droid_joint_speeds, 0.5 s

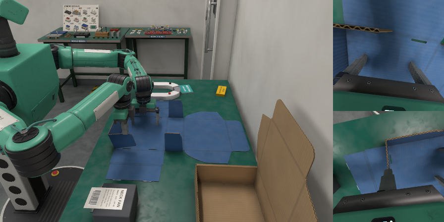R joints 95 40 -90 111 -85 91 -108, 528 -143 104, 0 1 -100, 2 100 1, 0. L joints 80 24 -84 96 81 -93 -20, 579 51 15, 0 0 -100, 100 -1 0, 109. Torso joints 511. Base. Camera 738 -918 687, -5 85 -53, 100 5 -1

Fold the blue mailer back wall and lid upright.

[0.11, -0.15, 0.02, -0.45, -0.01, 0.05, -0.30, 1.00, 0.00, 0.00, 0.00, 0.00, 0.00, 0.00, 0.00, 0.00, -0.002, 0.000, 0.000, 0.000]
